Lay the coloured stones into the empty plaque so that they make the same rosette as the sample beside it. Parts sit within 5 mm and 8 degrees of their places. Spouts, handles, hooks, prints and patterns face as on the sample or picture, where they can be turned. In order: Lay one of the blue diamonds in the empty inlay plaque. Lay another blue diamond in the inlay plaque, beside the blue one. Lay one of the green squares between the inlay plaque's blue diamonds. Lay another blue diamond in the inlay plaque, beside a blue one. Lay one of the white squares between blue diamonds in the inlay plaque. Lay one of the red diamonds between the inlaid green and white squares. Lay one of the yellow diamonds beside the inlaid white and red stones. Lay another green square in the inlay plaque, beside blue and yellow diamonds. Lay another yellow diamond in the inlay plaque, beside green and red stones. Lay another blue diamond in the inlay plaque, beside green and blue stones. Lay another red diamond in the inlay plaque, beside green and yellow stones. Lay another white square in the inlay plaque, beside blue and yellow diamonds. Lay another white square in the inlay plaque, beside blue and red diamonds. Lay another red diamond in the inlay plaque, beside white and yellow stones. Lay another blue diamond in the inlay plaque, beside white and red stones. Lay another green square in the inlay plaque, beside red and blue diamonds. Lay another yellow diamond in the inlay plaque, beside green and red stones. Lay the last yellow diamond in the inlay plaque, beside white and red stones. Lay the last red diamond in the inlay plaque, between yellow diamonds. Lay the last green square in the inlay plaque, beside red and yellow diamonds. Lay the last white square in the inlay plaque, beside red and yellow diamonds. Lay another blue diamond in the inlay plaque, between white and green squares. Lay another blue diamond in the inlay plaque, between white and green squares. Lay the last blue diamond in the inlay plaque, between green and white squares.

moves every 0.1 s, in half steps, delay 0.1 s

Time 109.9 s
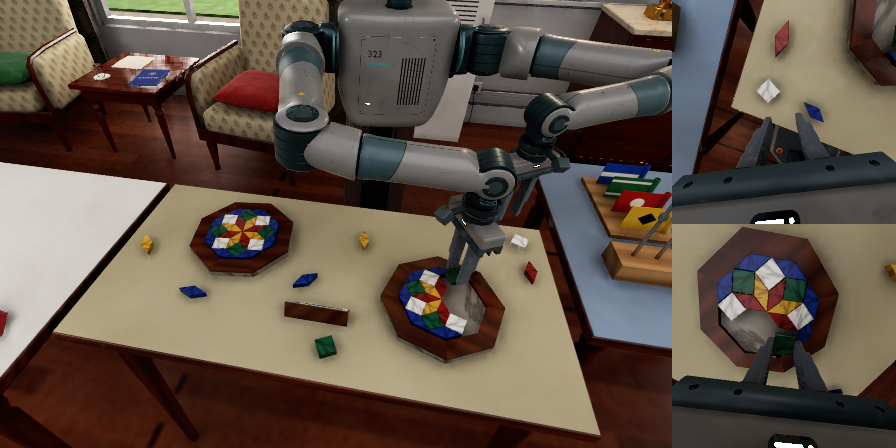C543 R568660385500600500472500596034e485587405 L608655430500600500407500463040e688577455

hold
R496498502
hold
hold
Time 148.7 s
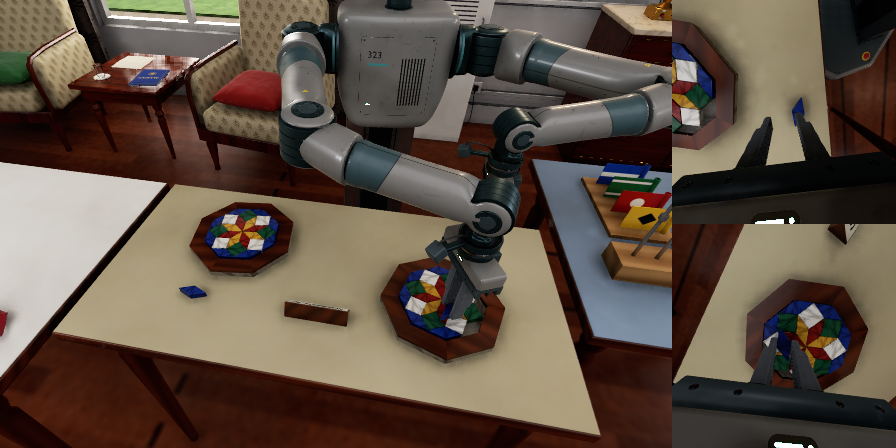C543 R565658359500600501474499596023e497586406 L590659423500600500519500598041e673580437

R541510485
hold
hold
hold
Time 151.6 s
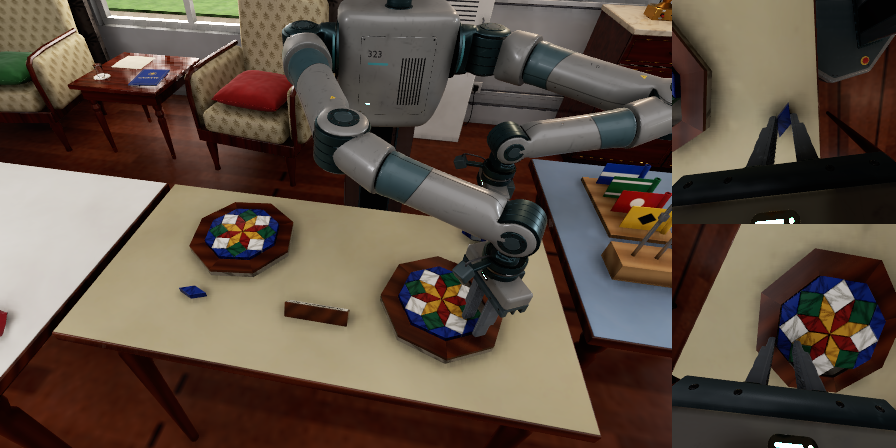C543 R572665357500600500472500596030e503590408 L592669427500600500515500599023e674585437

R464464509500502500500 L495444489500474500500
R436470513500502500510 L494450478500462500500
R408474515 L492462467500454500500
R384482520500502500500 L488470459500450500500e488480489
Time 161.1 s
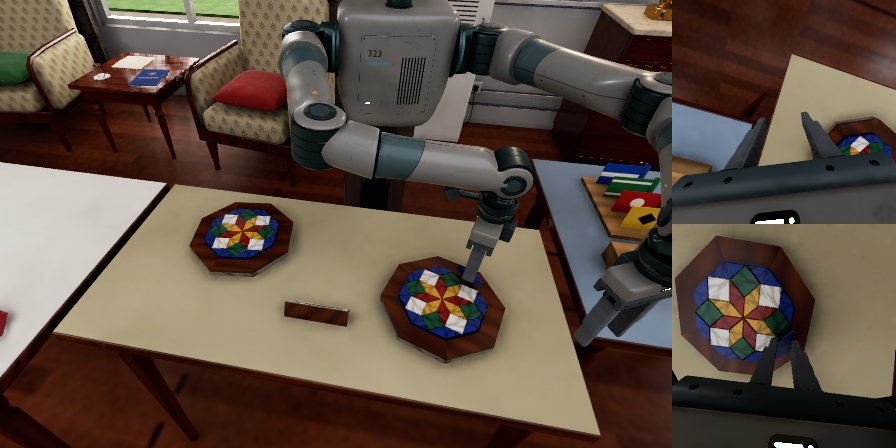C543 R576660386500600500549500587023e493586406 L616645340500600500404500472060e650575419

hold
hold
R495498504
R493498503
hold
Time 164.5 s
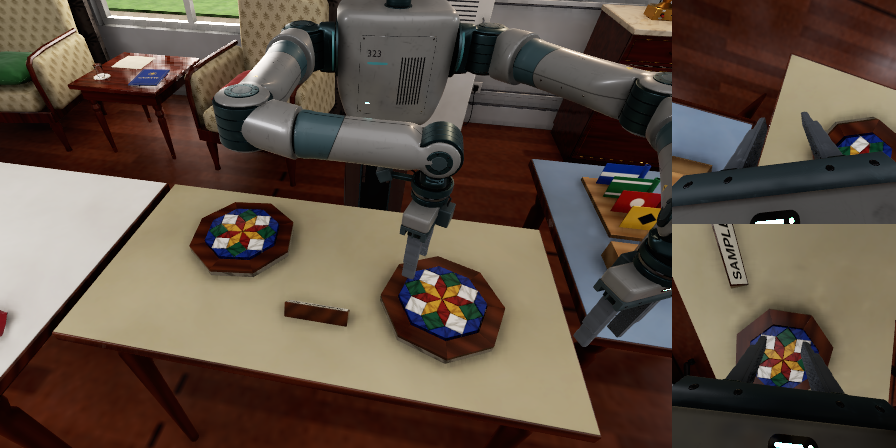C543 R542645379500600500548500587060e461578406 L616645340500600500404500472060e650575419

hold
hold
hold
hold
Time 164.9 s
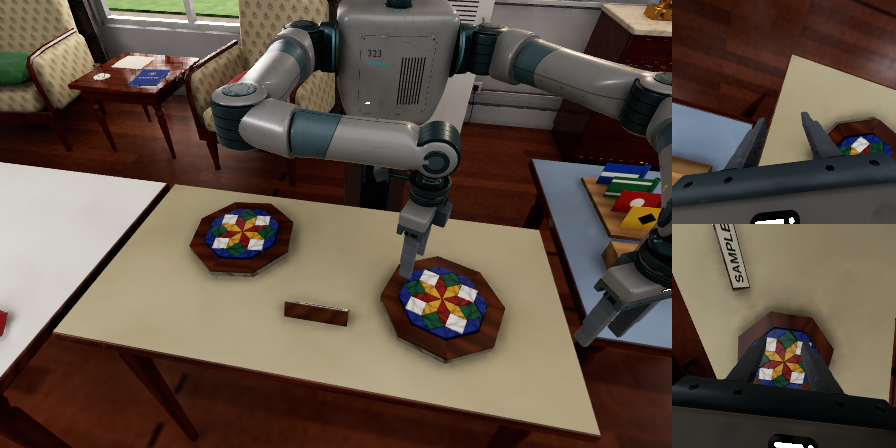C543 R541645379500600500548500587060e460577406 L617645340500600500404500472060e650575419

hold
hold
hold
hold
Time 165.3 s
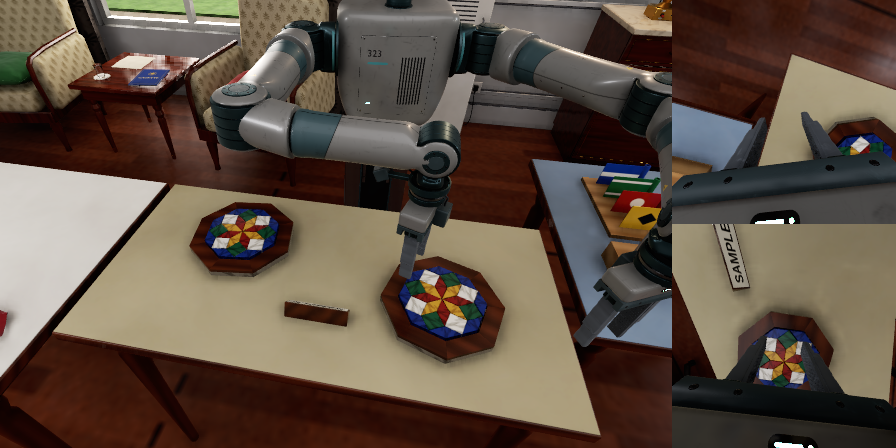C543 R541645379500600500548500587060e460577406 L616645340500600500404500472060e650575419

done
